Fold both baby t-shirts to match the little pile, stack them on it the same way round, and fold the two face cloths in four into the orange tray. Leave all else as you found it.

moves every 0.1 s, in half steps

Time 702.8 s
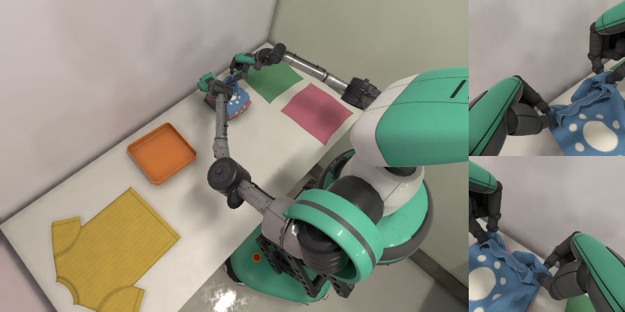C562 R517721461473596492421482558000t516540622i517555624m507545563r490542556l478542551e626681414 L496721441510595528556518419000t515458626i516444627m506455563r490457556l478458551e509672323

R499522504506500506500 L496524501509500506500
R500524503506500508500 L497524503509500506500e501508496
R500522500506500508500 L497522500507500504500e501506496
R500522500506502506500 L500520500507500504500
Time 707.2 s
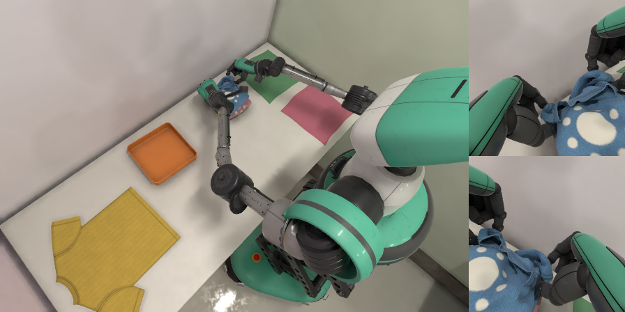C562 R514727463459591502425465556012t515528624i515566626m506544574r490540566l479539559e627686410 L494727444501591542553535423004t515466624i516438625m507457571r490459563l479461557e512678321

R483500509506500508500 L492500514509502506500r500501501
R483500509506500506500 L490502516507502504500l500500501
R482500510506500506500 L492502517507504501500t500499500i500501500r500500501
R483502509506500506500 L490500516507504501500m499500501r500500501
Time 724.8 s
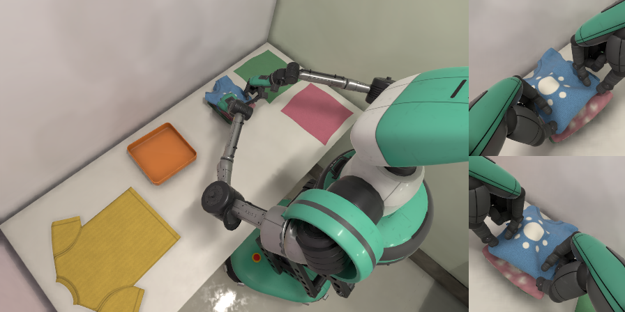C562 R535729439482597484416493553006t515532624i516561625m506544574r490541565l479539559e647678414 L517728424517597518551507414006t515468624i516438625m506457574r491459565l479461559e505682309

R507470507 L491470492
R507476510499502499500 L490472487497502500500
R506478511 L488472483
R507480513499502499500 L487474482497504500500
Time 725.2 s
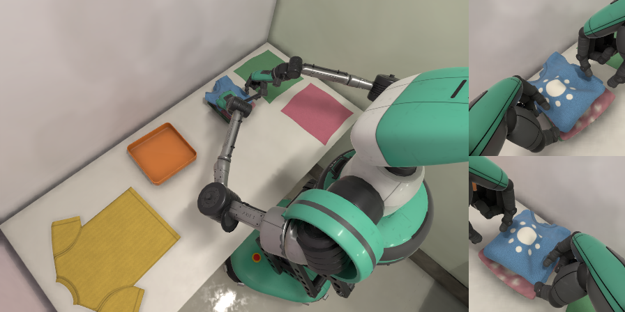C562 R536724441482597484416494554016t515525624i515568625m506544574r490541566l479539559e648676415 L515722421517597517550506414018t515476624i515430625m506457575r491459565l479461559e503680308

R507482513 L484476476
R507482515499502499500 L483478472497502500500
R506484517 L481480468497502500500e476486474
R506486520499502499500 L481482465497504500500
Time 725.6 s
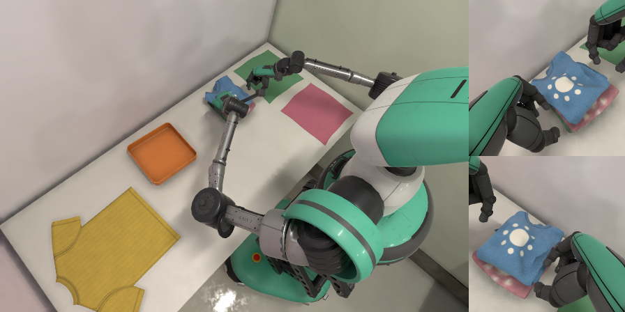C562 R538720444483597483417495555016t515525624i515569625m506544574r490541566l479539559e649674416 L512718416517597515549505413018t515477624i515430625m506457575r491459565l479461559e499678303

R507488521 L480484461
R507490521499502499500 L477486458497502500500
R507494521 L477490458497502500500
R506496520 L478494459
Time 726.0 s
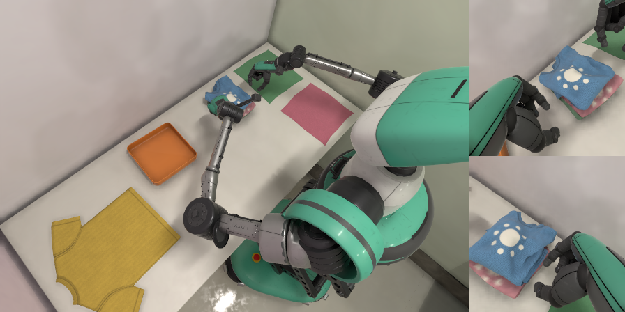C562 R539719448484597483417496556016t515525624i515569625m506544574r490541566l479539559e648673417 L508715407517598514547504412018t515477624i515430625m506457575r491459565l479461559e494676295

R506496517500502500500 L482496466497502500500
R504496513 L487498473
R503500508 L493498485
R500500503
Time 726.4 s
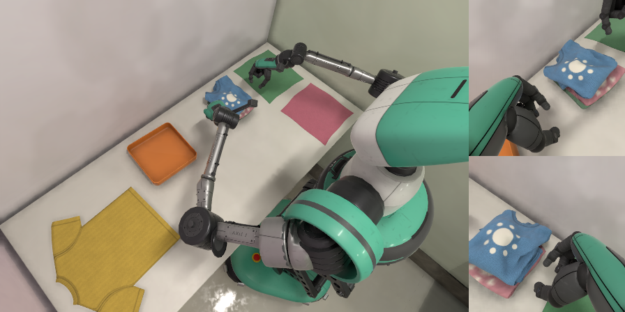C562 R540718451484597483418496557016t515525624i515569625m506544574r490541566l479539559e648672417 L505714401517598513547503412018t515477624i515430625m506457575r491459565l479461559e493676290

hold
hold
R494500494499500499500t500502500i500498500
R486502489500500497500t500503500i500496499 L500500500
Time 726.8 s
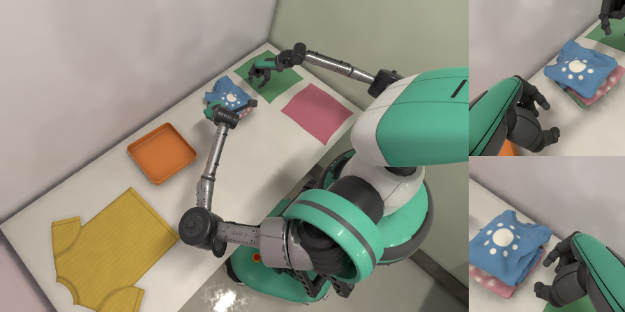C562 R539718451484597482418497557015t515526624i515568625m506544574r490541566l479539559e648673417 L505714401517598512546503412018t515477624i515430625m506457575r491459565l479461559e493676290

R479506485501502496500t500501500i500498500
R474510481503502494500t500503499i500496499
R473514479503502491500t501507499i501493499m500500497r500500498l500501498
R474518478503502491500t500500501i500501500m500500501r500499500l500500501
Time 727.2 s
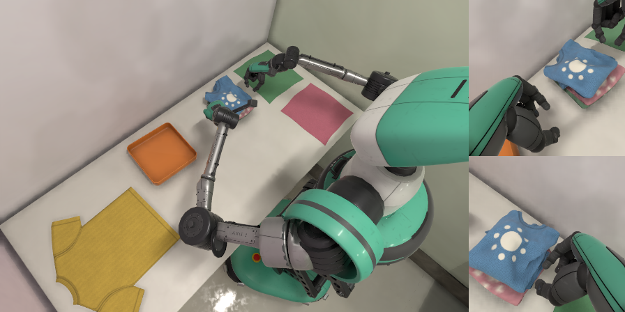C562 R534721447488598484418500558007t516531623i516562624m506544573r490541565l479539558e643675417 L505714401517598512547503412018t515477624i515430625m506457575r491459565l479461559e493676290

R477522481504502493500i499503501m500500501l500500501
R480526483504502496500t499496501i499505501r500500501
R483528486
R487530487504502499500
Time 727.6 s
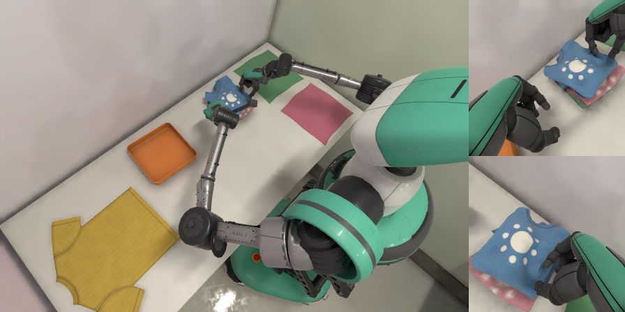C562 R530726444491599486419501559013t515527625i515566625m506544574r490540566l479539560e638678416 L505714401517598512547503412018t515477624i515430625m506457575r491459565l479461559e493676290

R491526492
R494520494
R497512497501500499500
hold
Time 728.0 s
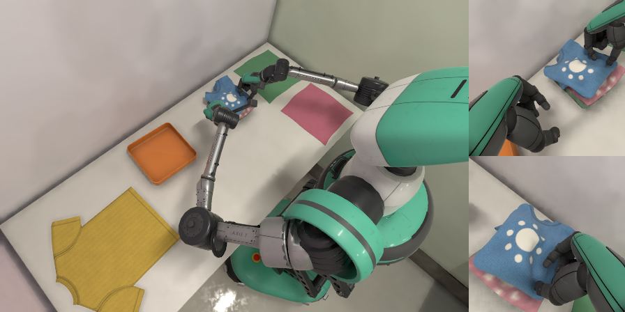C562 R529730443492599488419500559013t515527625i515567625m506544574r490540566l479539560e637680415 L505714401517598512547503412018t515477624i515430625m506457575r491459565l479461559e493676290

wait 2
R501500501
R500502500
R500504500
R500506497
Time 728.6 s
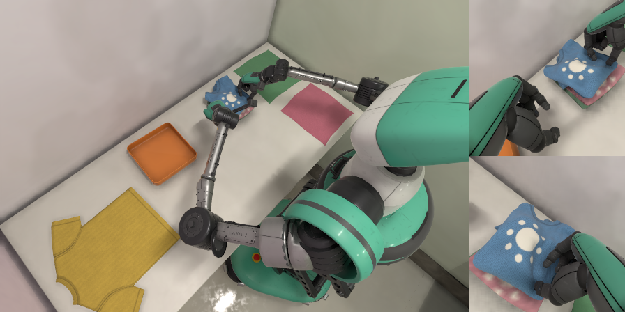C562 R529730443492599488420500559013t515527625i515567625m506544574r490540566l479539560e636680415 L505714401517598512547503412018t515477624i515430625m506457575r491459565l479461559e493676290

R501506499
R500506500
R500504500
R499504499
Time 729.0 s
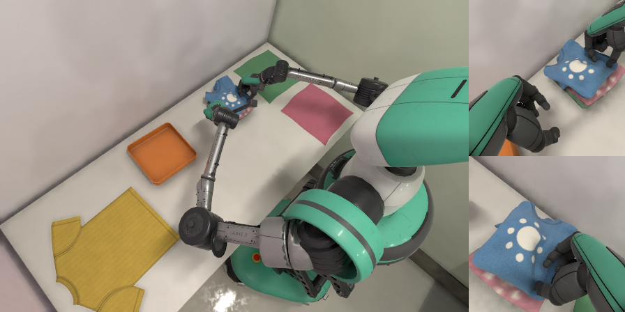C562 R529732443492599488420500559013t515527624i515567625m506544574r490540566l479539560e636680415 L505714401517598512547503412018t515477624i515430625m506457575r491459565l479461559e493676290

R499504499
R499506499
hold
R500506497
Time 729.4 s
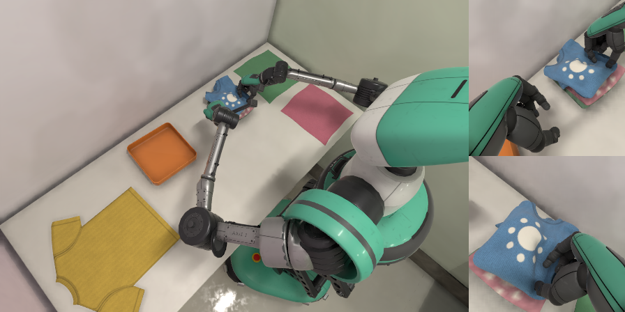C562 R529732443492599489420500559013t515527624i515566625m506544574r490540566l479539560e636680414 L505714401517598512547503412018t515477624i515430625m506457575r491459565l479461559e493676290

hold
hold
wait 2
Rt500506500i500496500
hold
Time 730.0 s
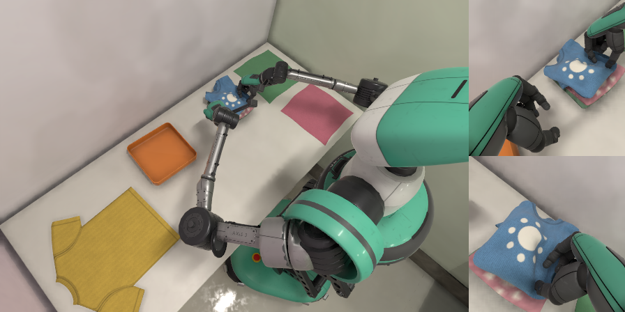C562 R529732442491599489420500559011t515529625i515565625m506544574r490540566l479539560e636680414 L505714401517598512547503412018t515477624i515430625m506457575r491459565l479461559e493676290

Ri500495500
Rt500506500i501494500
R501506499i501494500
Rt500506500i501493500
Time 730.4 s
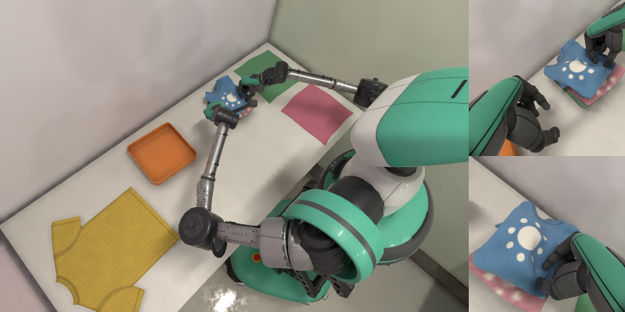C562 R529732443491599489420499559004t515534625i515562626m506544574r490540566l479539560e636680414 L505714401517598512547503412018t515477624i515430625m506457575r491459565l479461559e493676290

Rt500507499i501492499
Rt500507499i500497499
Rt500507499
R501506499
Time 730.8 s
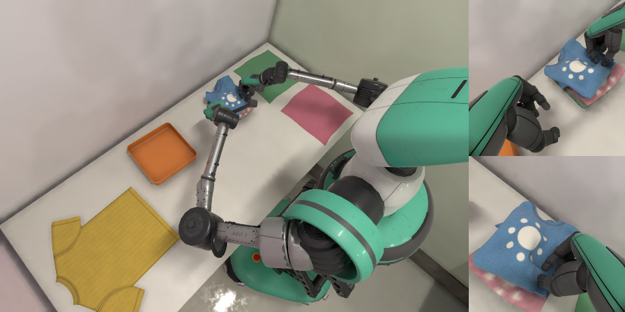C562 R529732442491599489420500559000t515539625i515560626m506544574r490540566l479539560e636680414 L505714401517598512547503412018t515477624i515430625m506457575r491459565l479461559e493676290

Rt500507500
hold
Rt500506499
Rt501508497i501492498
Rt502521492i504479493m500500497r500500498l500500498
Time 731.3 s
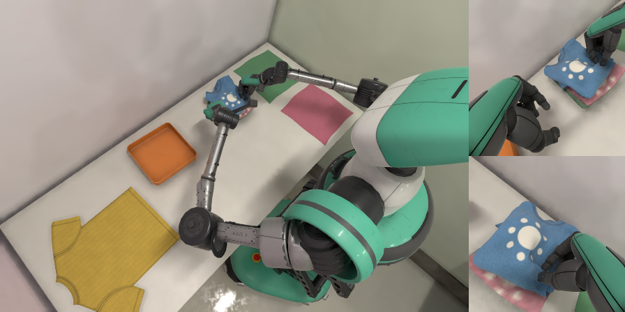C562 R529732442491599489420500559000t515543625i515560626m506544574r490540566l479539560e636680414 L505714401517598512547503412018t515477624i515430625m506457575r491459565l479461559e493676290

Rt503530486i506469486r500500497
Rt504533484i506467484m500500497l501500497
Rm500500497r500500497l501501497
Rm500500497r500500497
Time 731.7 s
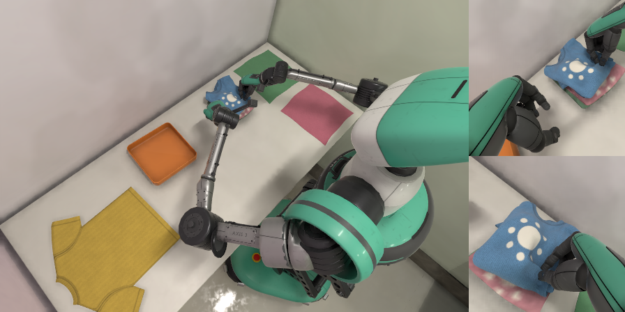C562 R529732443491599489420500559000t515544625i516558626m506544571r490540563l479539557e636680414 L505714401517598512547503412018t515477624i515430625m506457575r491459565l479461559e493676290

Rm500500497l500500498
Rm500500497r500500497l500500498
Rm500500497l500500498
Rm500500497r500501497l500501498
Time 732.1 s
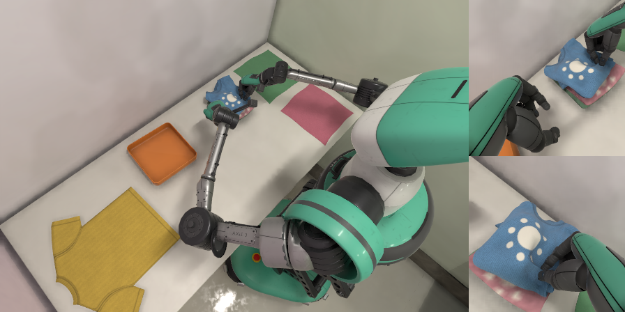C562 R529732443491599489420500559000t515544625i516558626m507544567r491540559l479540554e636680414 L505714401517598512547503412018t515477624i515430625m506457575r491459565l479461559e493676290

Rm500500497l500501498
Rm500500497r499501498l500501498
Rm500501498r499501498
Rm500501498l500501499
Rr500501499l500501499
Rr500502499
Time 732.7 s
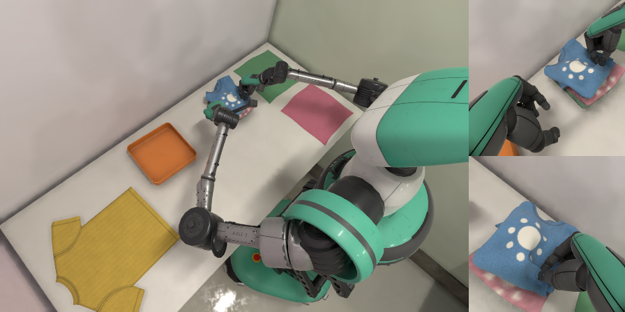C562 R529732443491599489420500559000t515544625i516558626m507545563r490543556l478542551e636680414 L505714401517598512547503412018t515477624i515430625m506457575r491459565l479461559e493676290

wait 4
R500500500
R501498499
R501494499
R501492499
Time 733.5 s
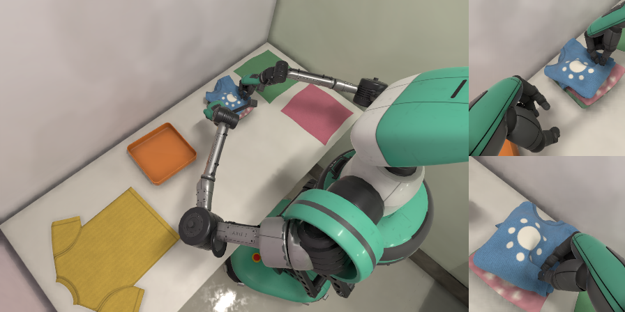C562 R529732442492599488420500559000t515544625i516558626m507545563r490543556l478542551e636680414 L505714401517598512547503412018t515477624i515430625m506457575r491459565l479461559e493676290

R501490499
R503494497
R504496496
R507498496
